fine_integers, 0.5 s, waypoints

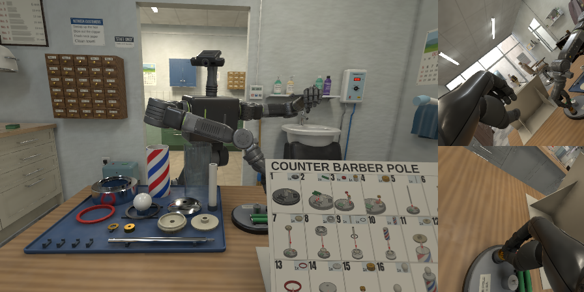R 589 -32 74, 2 2 -100, 76 65 3, 0, tips 15 39 124, 23 48 125, 6 48 124, -10 41 61, -21 40 56. L 441 269 366, 48 -51 -71, -39 60 -70, 16, tips 15 -31 124, 21 -62 125, 4 -62 126, -12 -62 122, -28 -65 109. Base. Camera 1103 -506 397, -87 45 -22, 46 89 2
58883,-3166,7417,13154,28439,401,0,1452,3879,12408,2326,4782,12491,623,4813,12355,-965,4088,6150,-2084,3951,5594,44076,26888,36578,-8175,25119,-9774,1575,1522,-3143,12440,2095,-6203,12544,411,-6233,12567,-1243,-6230,12174,-2773,-6509,10942,0,0,0

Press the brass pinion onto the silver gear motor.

58614,-3253,5817,13256,28570,433,0,1645,5286,11954,2202,4372,12282,529,4469,12240,-975,4282,5752,-2133,4094,5199,44076,26888,36578,-8193,25138,-9744,1580,1520,-3179,12450,2095,-6352,12571,413,-6251,12575,-1244,-6225,12177,-2771,-6536,10948,34,-92,1
